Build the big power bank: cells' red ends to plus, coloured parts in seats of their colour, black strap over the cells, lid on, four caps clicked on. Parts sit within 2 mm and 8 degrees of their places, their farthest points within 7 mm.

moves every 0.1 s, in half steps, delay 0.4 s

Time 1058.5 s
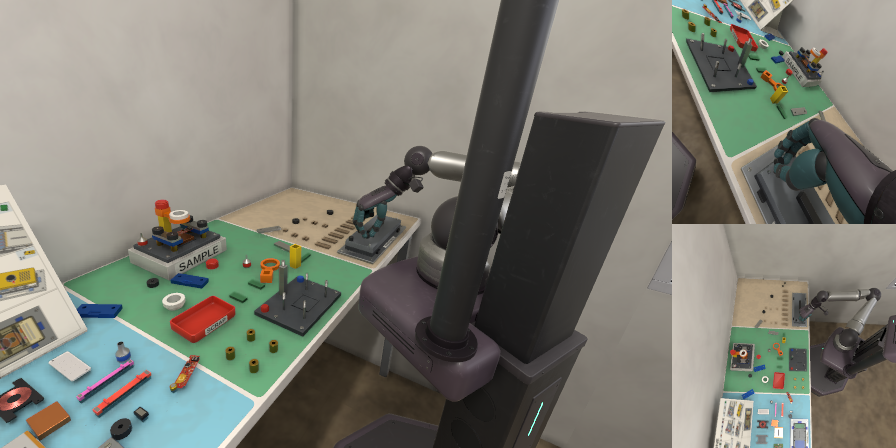C524 R531603467500600499400499496005t515538624i524559625m506557626r490543556l478542551e639554437

hold
hold
R497500499
R496502499
hold
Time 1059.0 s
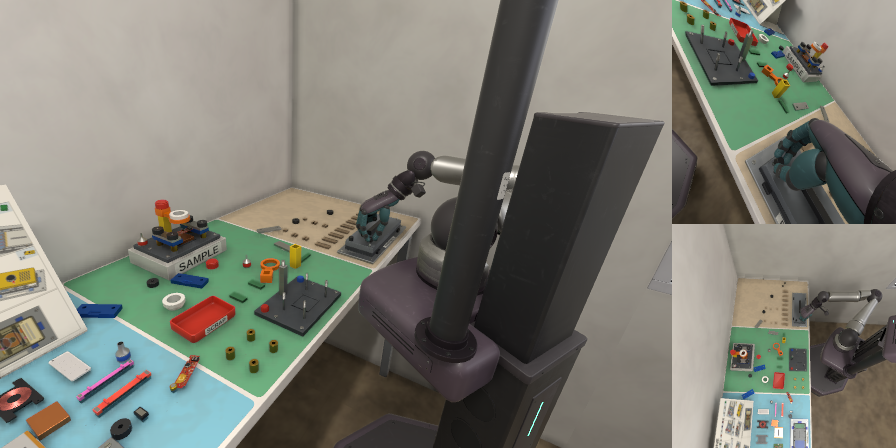C524 R532605468500600500400500497005t515538624i524559625m506557626r490543556l478542551e640554436

hold
R499498498
hold
R501500497501502502500
R504502499502502506500
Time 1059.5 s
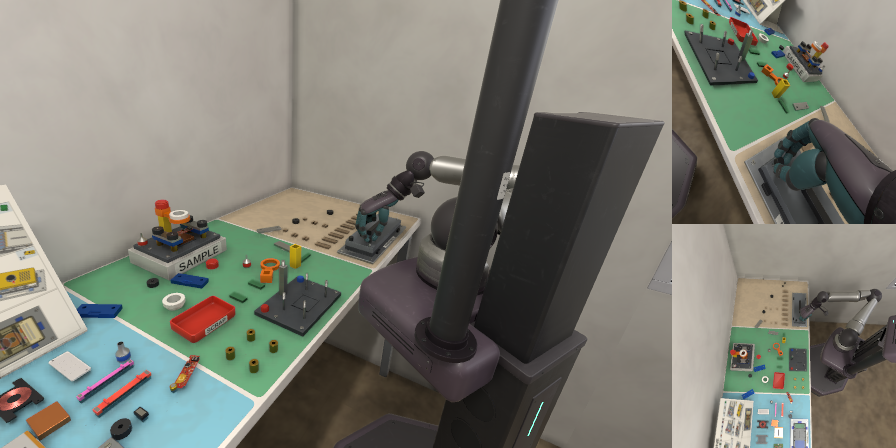C524 R531605468500600500400500497005t515538624i524559625m506557626r490543556l478542551e639554437

R506506498504502511500t500510497m500494497
R506508498503500509500
R502510499
R500512500
R499512498
R499508498
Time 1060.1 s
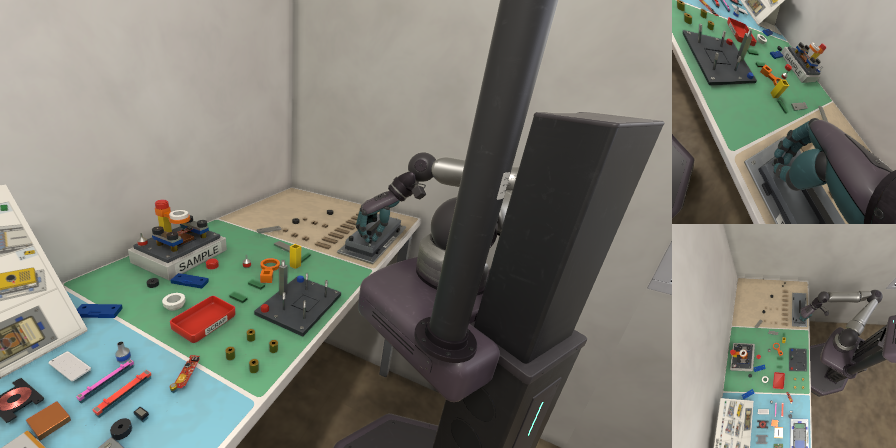C524 R532606468496600501400496498005t515538624i524559625m506557625r490543556l478542551e641557433

hold
hold
hold
Rt500505498i499497499m500497499
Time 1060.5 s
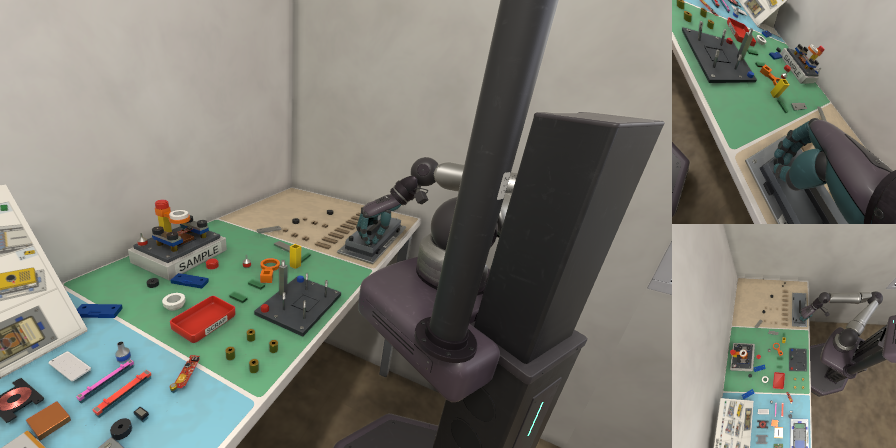C524 R532608468495600501400495498005t515537624i524558625m506557625r490543556l478542551e642558433

R499500498t500501500i500499500m500499500
Rt500498500i500502500m500502500
Rt500496500i500504500m500504500
R497488499500500494500t500491500i500509500m500509500r500499502l500499501e492488513
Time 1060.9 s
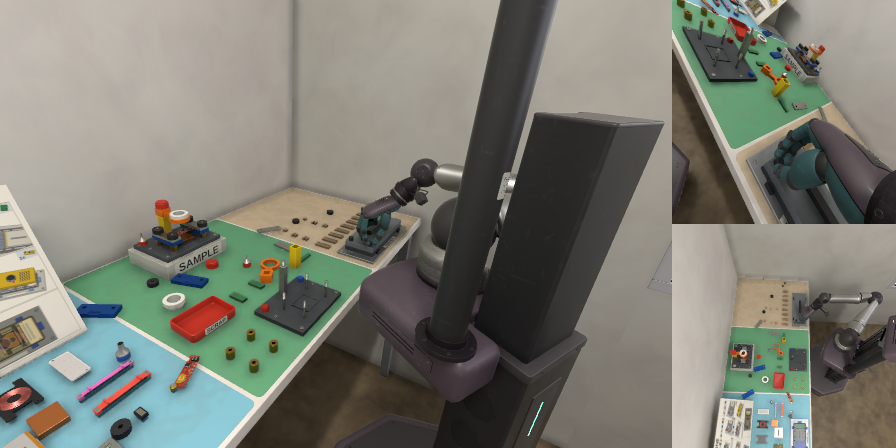C524 R532608468495600501400495498006t515537624i524558625m506557625r490543556l478542551e642558433

R491476499500500489500i500509500m500509500r500497503l501497503
R471476502498500490500i500503500m500505500r500498506l500499504
R456488501r500499504l500499503
R460502502r500500503l500501504
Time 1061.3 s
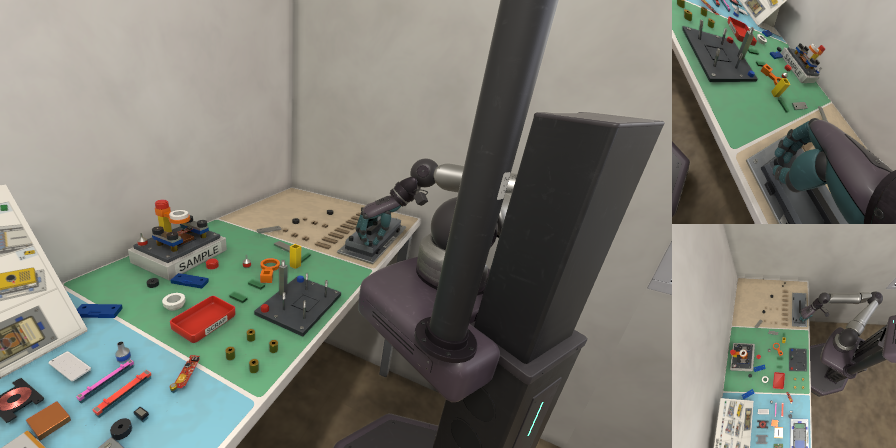C524 R532608468496600501400496498015t515532625i524563625m506562626r490542556l478542551e641558434

R479512501r500500502l501499504
R494518500r500500502l501499504
R499522498t500501500r500500502
R499528498r500500502
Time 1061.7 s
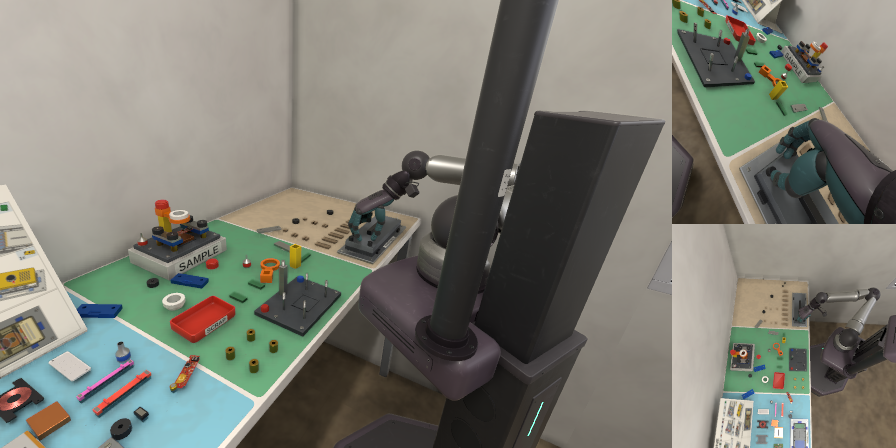C524 R526605468500600501400500497025t515527625i524566625m506567626r490540562l478540556e636552442

R499532498t500503499r500500502
hold
Rt500503500
Rt500504501
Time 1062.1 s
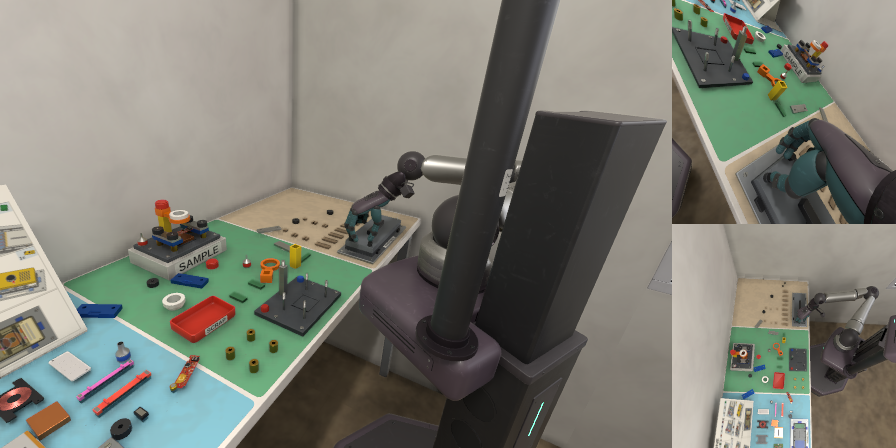C524 R525606468501600501400501498026t515526624i524566625m506567626r490540564l479539559e635551443

hold
hold
R500516500t501504501
R501500502498500505500e509520490
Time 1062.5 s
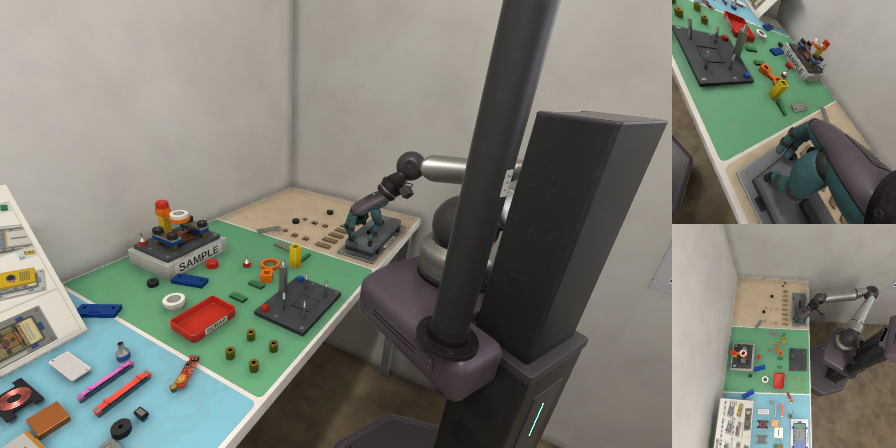C524 R526606468502600501400502498026t515526623i524566625m506567626r490540566l479539560e635550443

R501484515498506505500t501504501e507512491
R502470533499514504500
R505466566501526504500t500501500
R509472595501534502500t500498499
R510484616501540502500e486480516
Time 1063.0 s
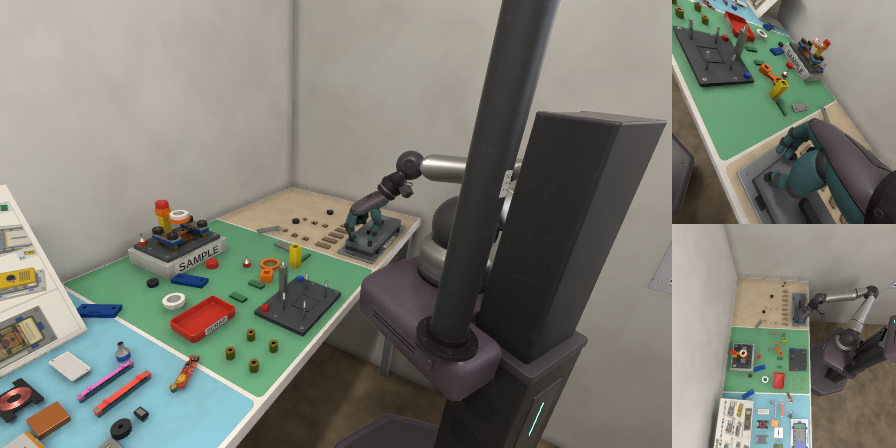C524 R526606469502600500400502498024t515527625i524566625m506567626r490540566l479539560e635551443

R512492626501542502500e477484525
R512496627500542500500t500499500e475486530
R512498627502542499500e471482532
R510500628502542499500e466480536
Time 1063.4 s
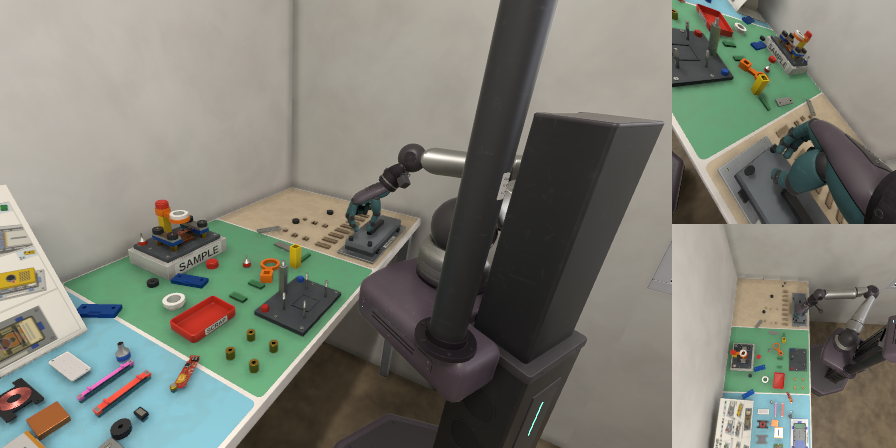C524 R527601481501600500401501514023t515529624i524566625m506567626r490540566l479539560e634547444

R510500628502542499500e462480537
R512500627502544499500e457484541
R512498627502544499500
R512498627502544499500
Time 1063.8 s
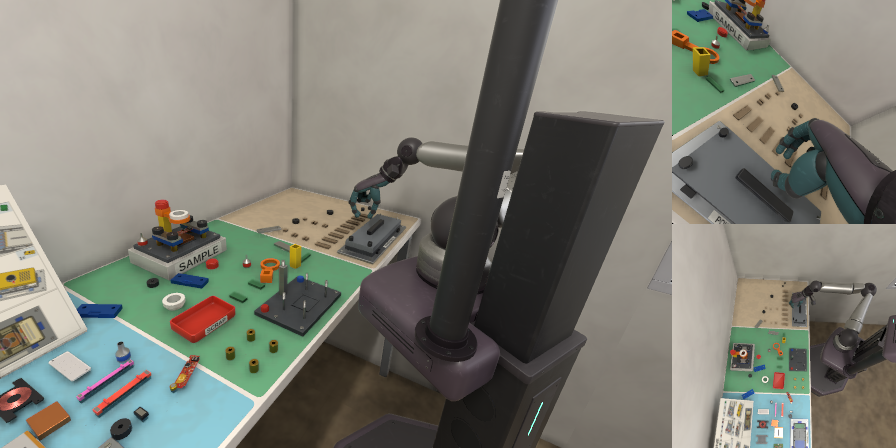C524 R529600504500600499408500539024t515528624i524566625m506567626r490540566l479539560e629544450

R510500628502542499500
R510508626502542499500e442498546
R510516622502542499500e441508547
R509534607502540499500
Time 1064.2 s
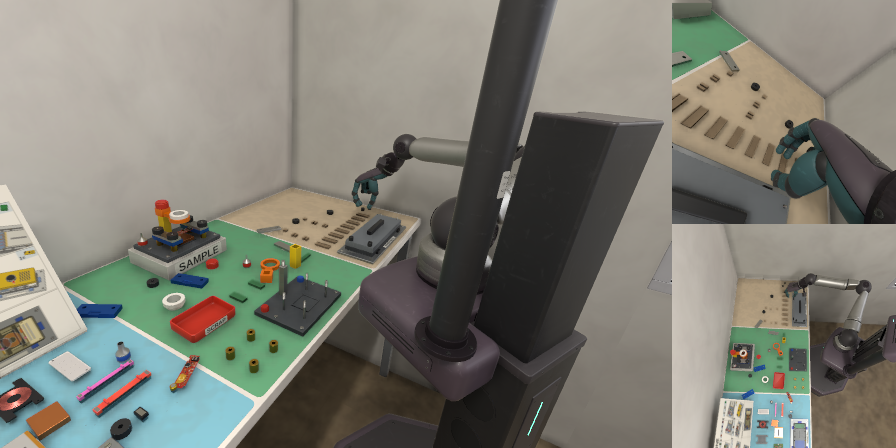C524 R531600527500600499421501562024t515528624i524566625m506567626r490540566l479539560e621542457

R508546586502536499500
R505550556502528499500
R502542529504520499500
R501528508
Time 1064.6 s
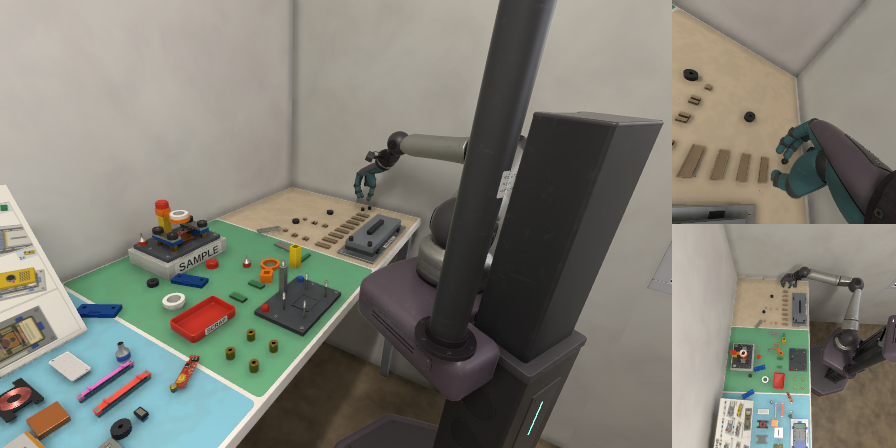C524 R533602550500600499439501580024t515528624i524566625m506567626r490540566l479539560e610542466

hold
hold
hold
hold
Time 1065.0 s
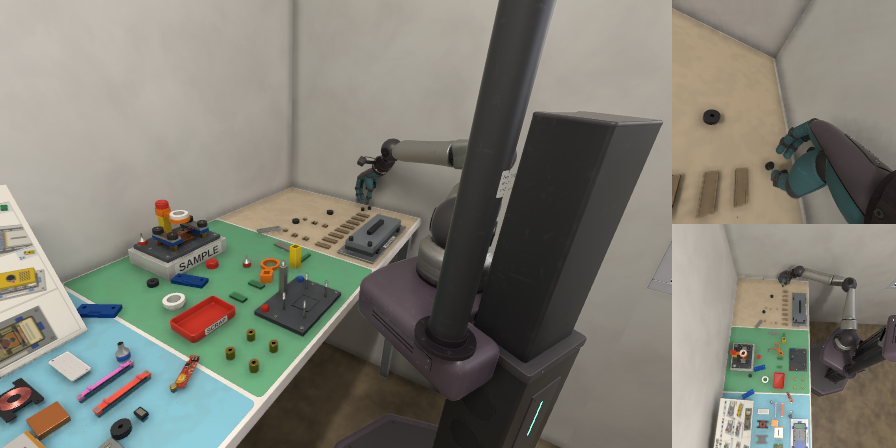C524 R534611560500600499453501588024t515528624i524566625m506567626r490540566l479539560e605544469

hold
hold
R499496496
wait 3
R499514498499500503500
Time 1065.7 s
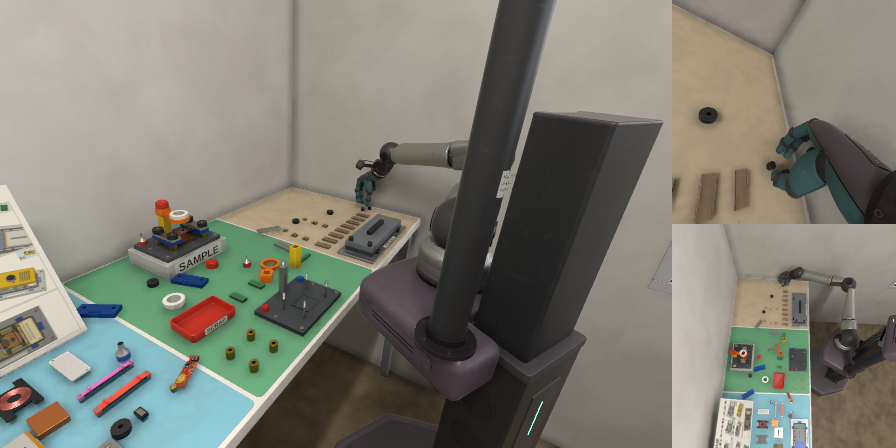C524 R534612559501600500454500589024t515528624i524566625m506567626r490540566l479539560e605544469

R499528498e501522504
R499536498e500528506
R499530498
R499518498
hold
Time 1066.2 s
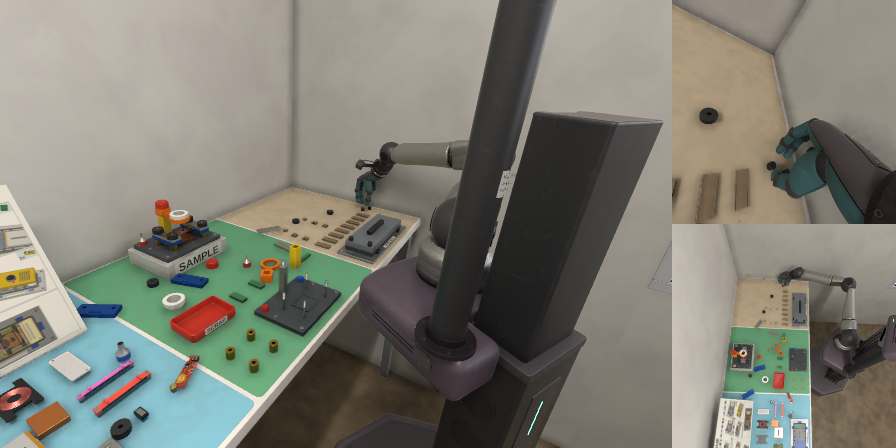C524 R534613559500600500454500589024t515528624i524566625m506567626r490540566l479539560e605545470

hold
hold
Rt500504500i500495500m500494500
hold
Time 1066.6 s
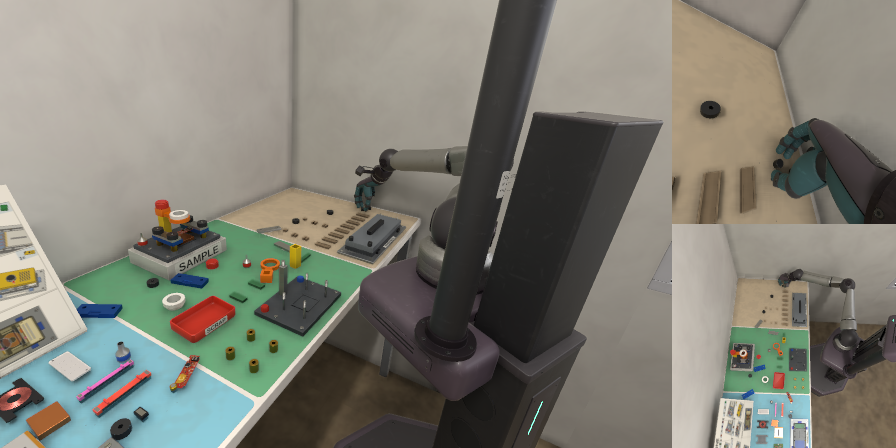C524 R533618559499600499454500589024t515528624i524566625m506567626r490540566l479539560e605548470

Rt500504500i500495500m500494500
Rt500504500i500495500m500494500
Rt500504500i500495500m500494500
Rt500504500i500495500m500494500
Rt500499500i500495500m500499499
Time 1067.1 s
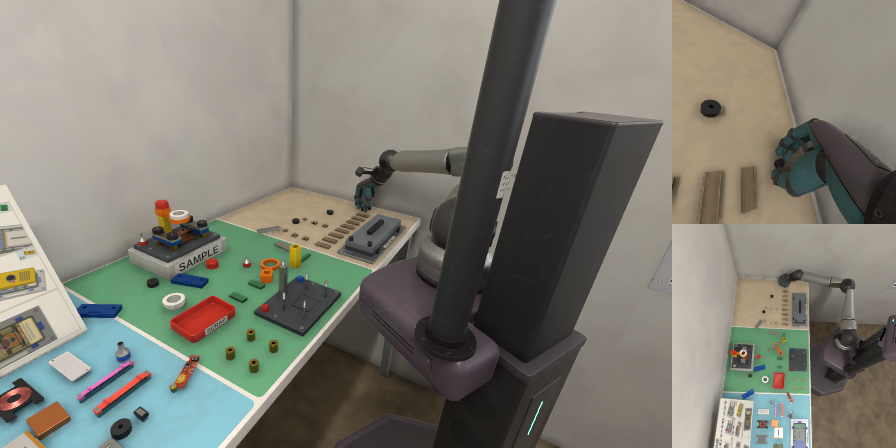C524 R533618559499600499454500589016t515531624i524562625m506562626r490540566l479539560e605548470

Ri500495500
Rt500503500i500499500m500497499
Rt500509498i499499499m500495499l500500499
Rt501512497i499498498m499494498r500500497l500500497
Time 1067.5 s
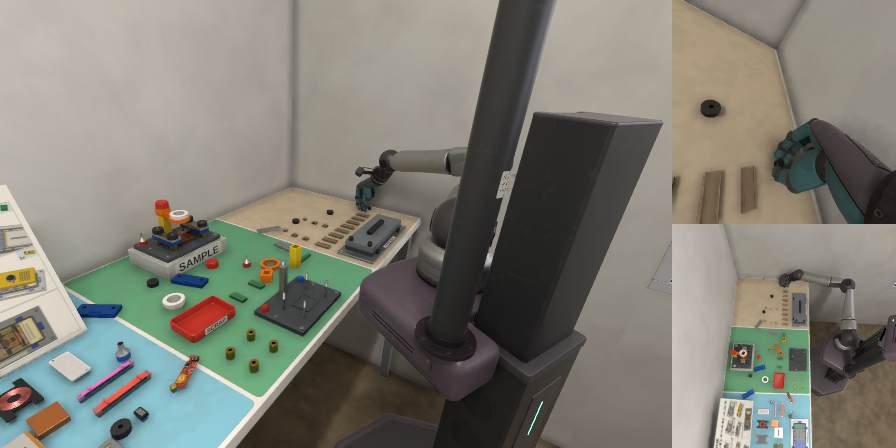C524 R533618559499600500454500589008t515533625i524556626m507556626r490540566l479539560e605548470

Rl501500497
Rt500510497i499496498m499494497r500500497
Rr500500497l501501497
R499496498
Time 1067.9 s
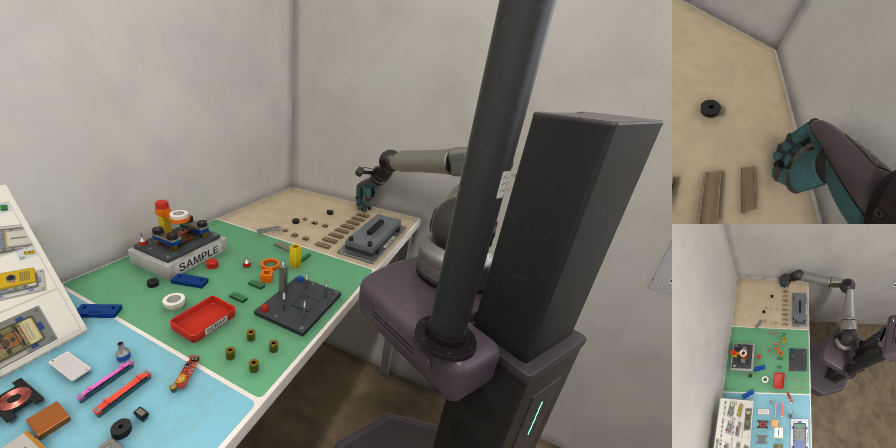C524 R533618559499600500454500589007t516534625i524555626m507555626r490540565l479539559e605548470

R501482497500498500500i499496499m500494498r500500497l500500498
R502464495500492500500t499510497r500500497l500500498
R506440483502480499500l500500498
R511426466502470499500m500493497r499501498l500501498e534490477
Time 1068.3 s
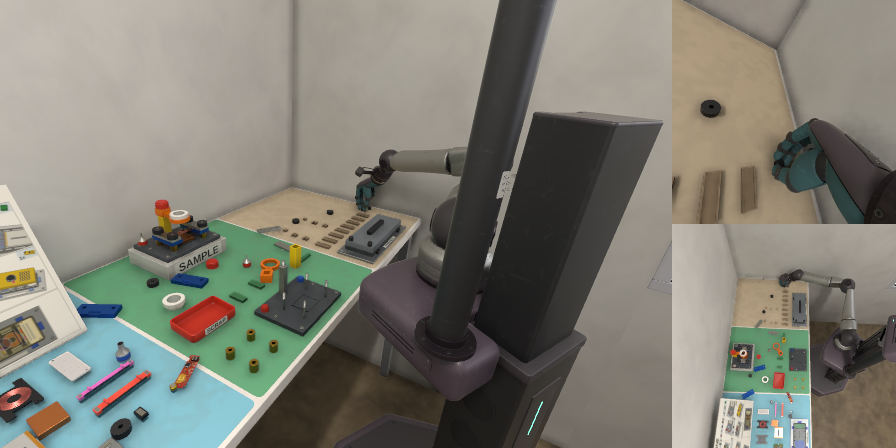C524 R533618559499600500454500589005t516535624i524555625m506555625r491540561l479539555e605548470

R521430441500462500500e555496463
R531444416500456500500t500511497i499495499l500501499e570502451
R538466399500454500500t500512496i499495498m499492496r500501499l500501499e576510445
R541484391500454500500e576520440
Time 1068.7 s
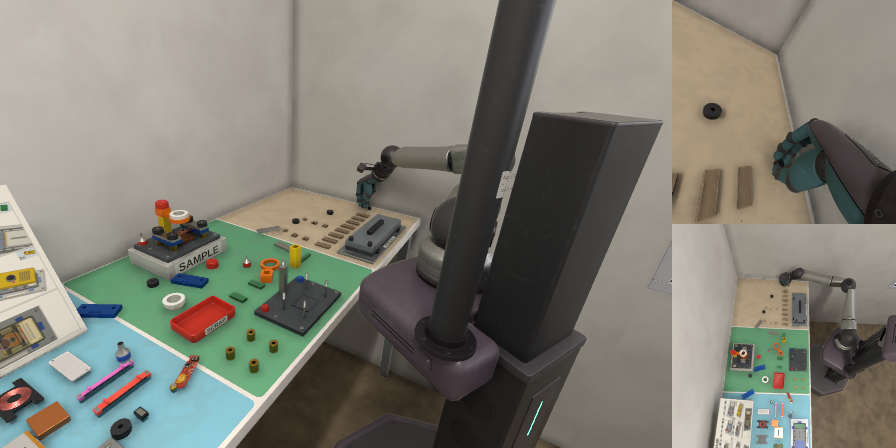C524 R534611558500600500448500585005t516535624i524555625m506555626r491540558l479540553e608545468

R540498394498456501500r500502499l500501499e570526441
R535506404498460501500e559532447
R525512427498470501500e541530462
R516516450500478500500e527530475
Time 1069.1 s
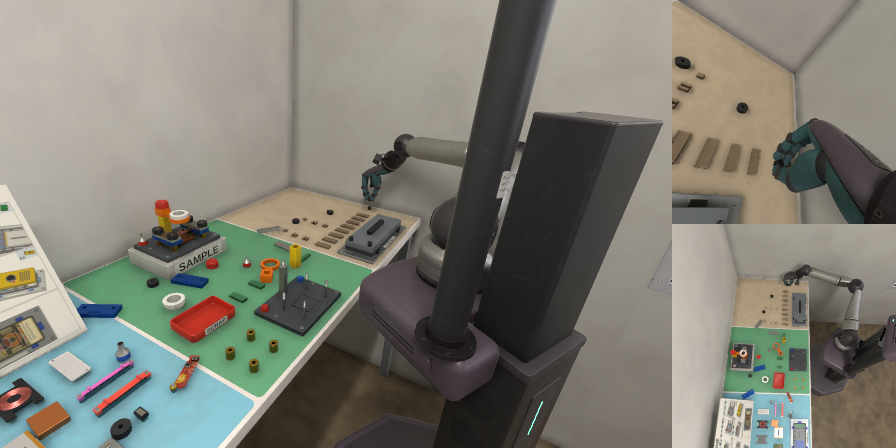C524 R540602544500600501427500569005t516535624i524554625m506555626r490541557l478541551e621546458

R509514473e513520489
R504508488e505510496
R501502496497498499500
hold
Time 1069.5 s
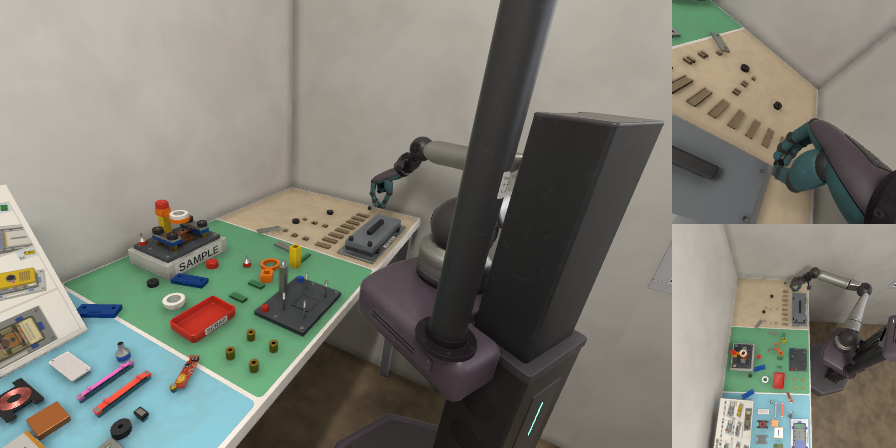C524 R545603529500600500414500551005t516535624i524554625m506555626r490543556l478542551e630551450

hold
R501502497503500508500
R501504497506500511500t499512497m500492496
R501508497506500511500
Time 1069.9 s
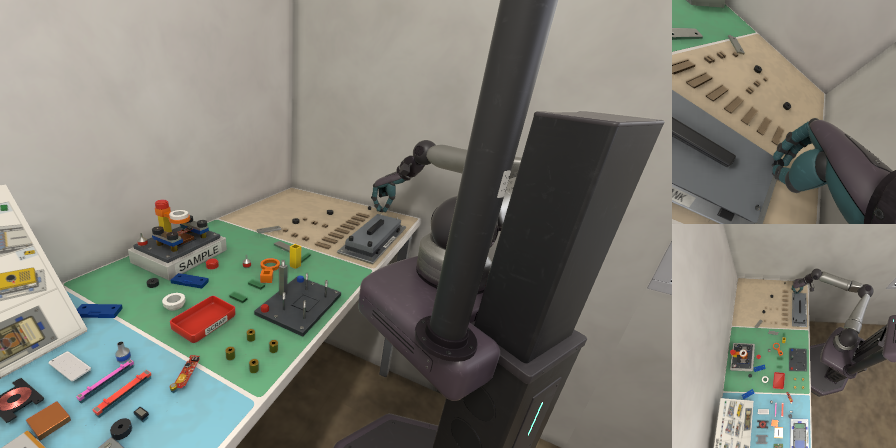C524 R546605527500600500412500548005t516535624i524554625m506555626r490543556l478542551e630552450

R499508498
R499510498
R499510498
hold
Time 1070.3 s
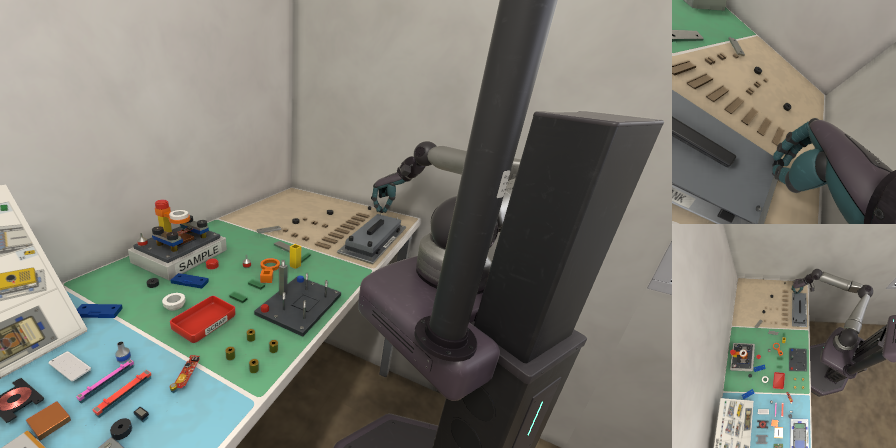C524 R546606527496600501412496548005t516535625i524554625m506555626r490543556l478542551e632555449

hold
hold
R499500498t499509497i499497499m500494497
R499502498t500503499i500499500m500498499
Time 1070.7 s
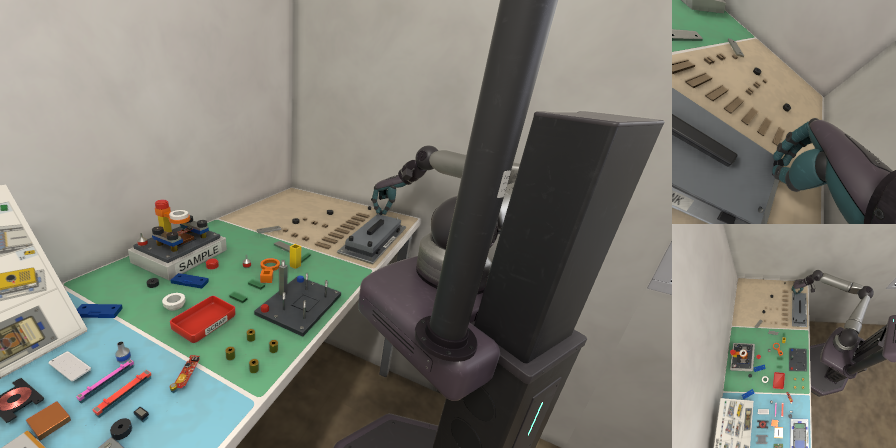C524 R546608527495600502412494547005t516535625i524554625m506555626r490543556l478542551e632557448

Rt500499500i500501500m500501500
R499498498t500497500i500503500m500503500
R497486499498500494500t500495500i500505500m500505500
R492474503494500489500t499491499i501511500m500512499r500500503l500498504
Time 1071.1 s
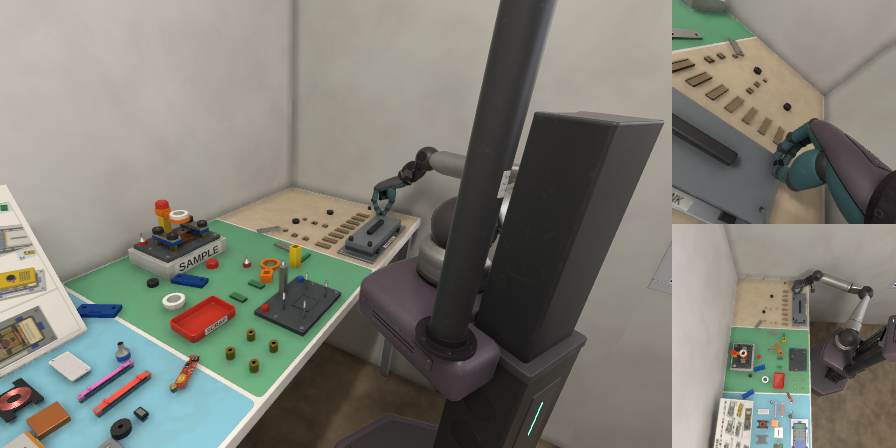C524 R546608527495600502412494547005t516534625i524554625m507555626r490543556l478542551e632557448

R479476512t499495499i500509500m500510499r500499504l500499503
R466488519498500494500m500505500r500498507l501498505
R472502517t500501500e477498525
R484510508r500501503l500500502e486506516
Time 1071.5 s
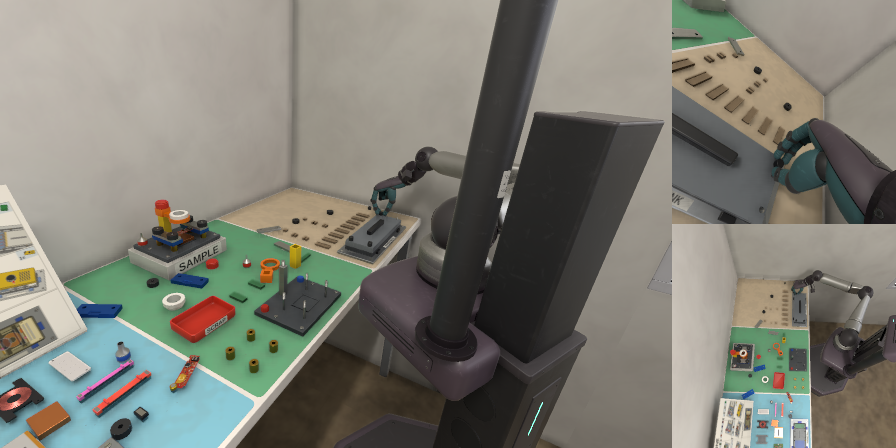C524 R546607527496600502412496547014t516530625i524559625m507559626r490543556l478542551e631554450

R494516502r500500502l500500502e498516505
R499520498r500500502
R501526497l500500502
R501530497r500499501
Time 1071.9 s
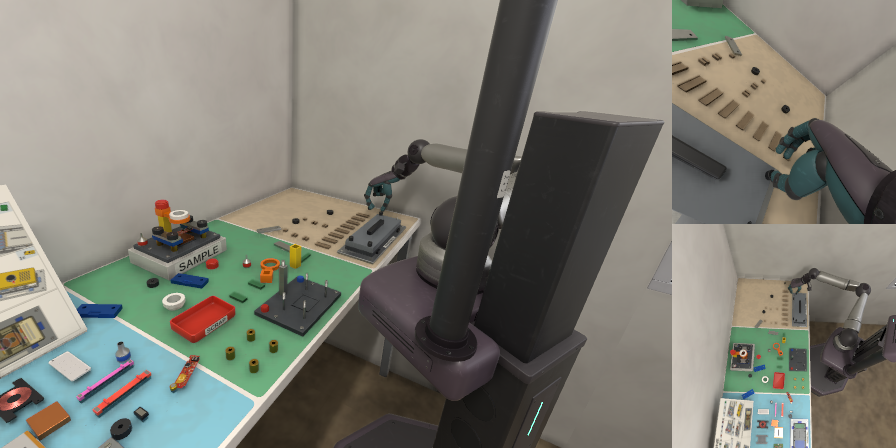C524 R542605530500600500412500547025t515526624i524567625m507567625r490541563l479539556e626552454

R499530498l501500501
R499530498
hold
Rt500499502l500500501
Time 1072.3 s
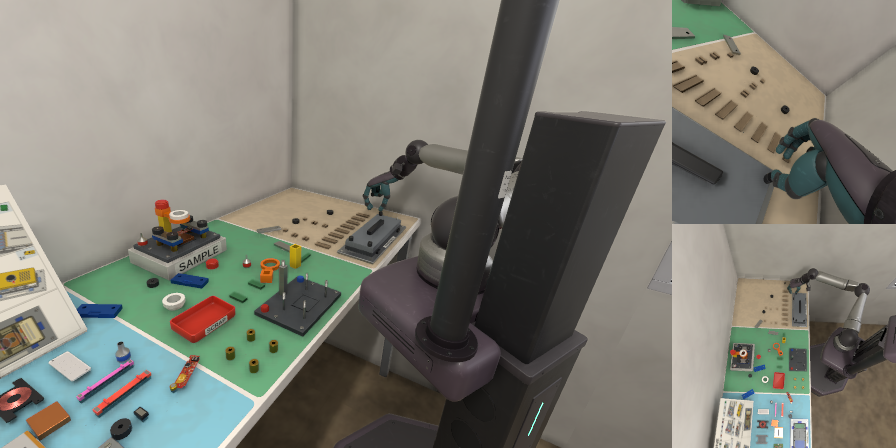C524 R541606530500600500412500548024t515528624i524567625m507566626r490541565l478539558e626552455

hold
R499528498
R499518498
R499504498t500498501
R499480498
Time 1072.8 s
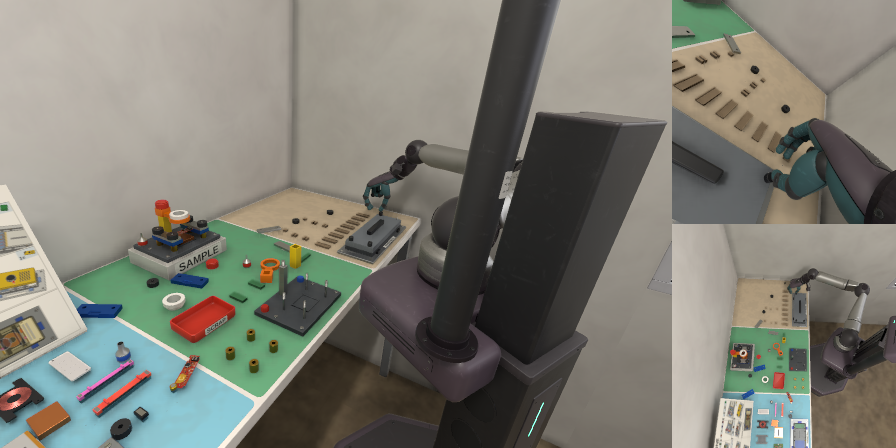C524 R541606530501600500412501548024t515528624i524567625m507566626r490540566l479539559e626552455

R501458497
R501446497t500499500e501480496
R501454496t500500499e499486498
R499474498t500501499
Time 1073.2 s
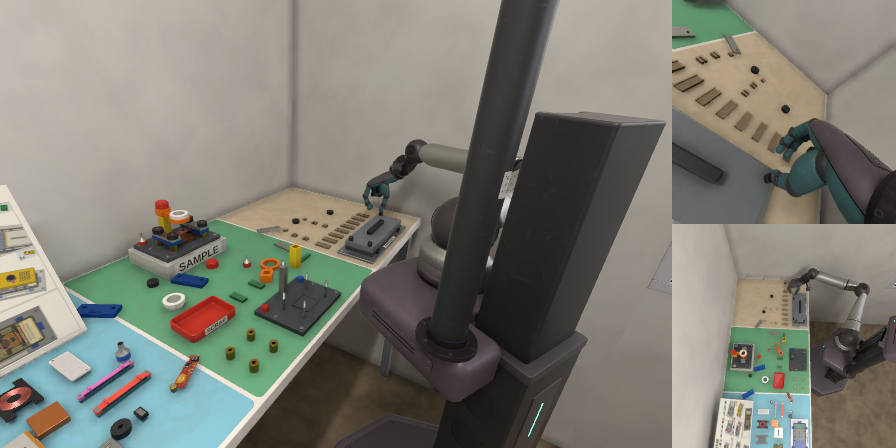C524 R541606530501600499412501548024t515528625i524567625m507566626r490540566l479539560e626551455

hold
hold
hold
hold
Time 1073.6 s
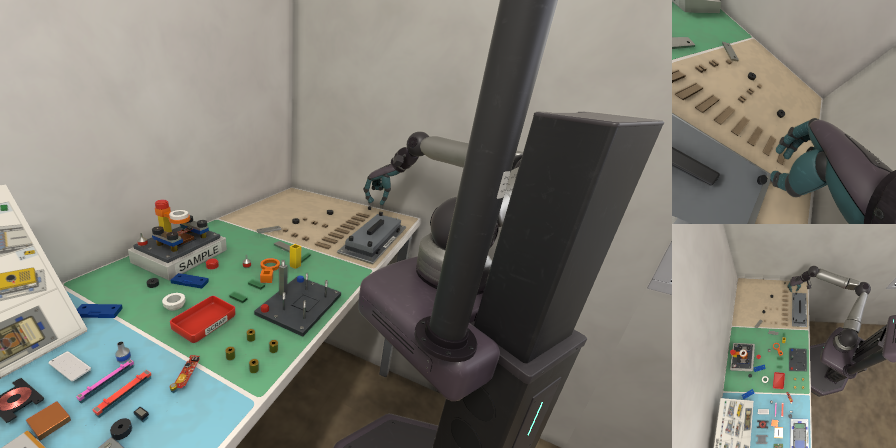C524 R541598530500600500412500547025t515527625i524567625m507566626r490540566l479539560e626549454

Rt500496501i499506502m499496497
Rt499484502i497519503m499484486
Rt500471501i494530500m499477467
Rt500467498i495530497m500484462
Rt501476497i494520496m501495470
Rm501499485
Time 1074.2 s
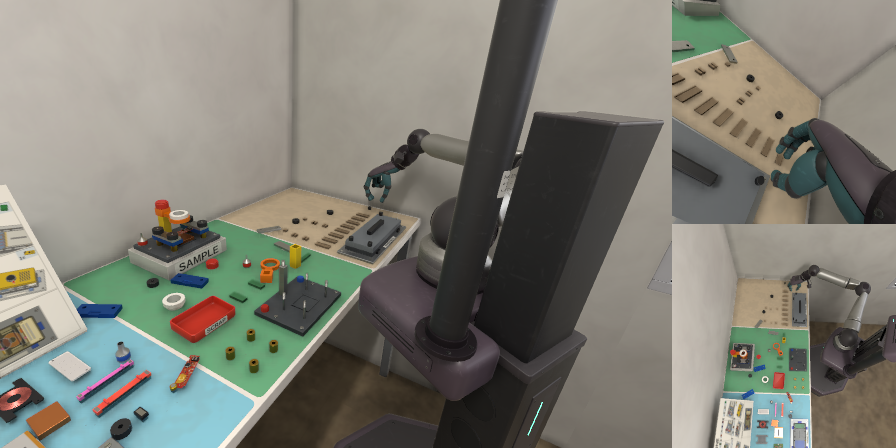C524 R541597530500600500412500547027t515525625i524571627m506563623r490540566l479539560e626548454

Rm500498493
Rm500500495
R501496497t500510501i500490502
R500492500502502499500t500517502i500483502
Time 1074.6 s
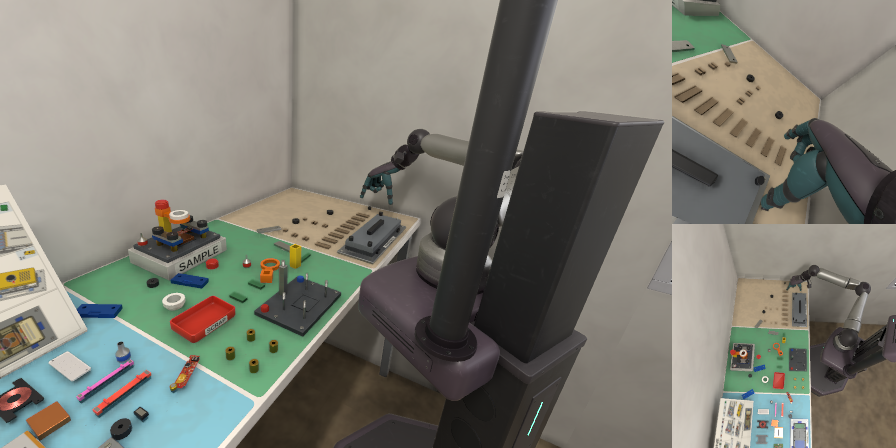C524 R541597530500600500412500547069t515490624i517604624m506544581r490540566l479539560e626548454

R500486506504502499500t500515501i500485501
R498482513505504496500t500511500i500489500
R497482522507504495500t500511500i500489500
R496484536511506494500t500513500i500489500
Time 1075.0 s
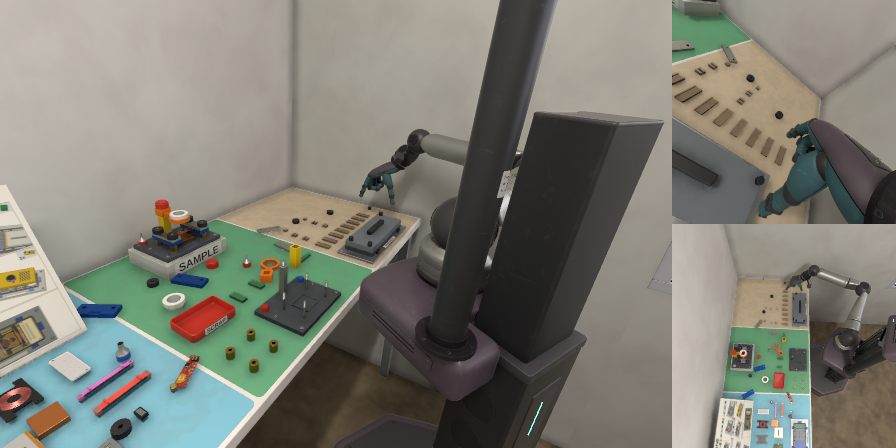C524 R541597530500600500412500547062t516494624i515599625m506543574r490540566l479539560e626548454

R496488546512508493500t500511500i500489500
R497492556514510491500t500509500i500488500e472488523
R497496561516510490500t500509500i500492500
R496498565517512489500t500508500i500494500
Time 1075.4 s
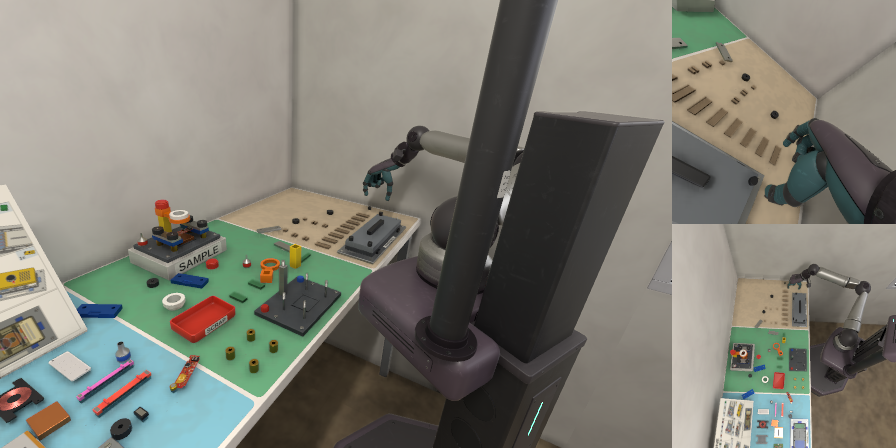C524 R541595533502600503413500550037t516511625i515582626m506544574r490540566l479539560e624545455

R495502568519512489500t500504500i500496500
R493514564519512489500t500502499i500496499
R494528560519510487500t499501500i499499500e463500528
R495538551517510488500
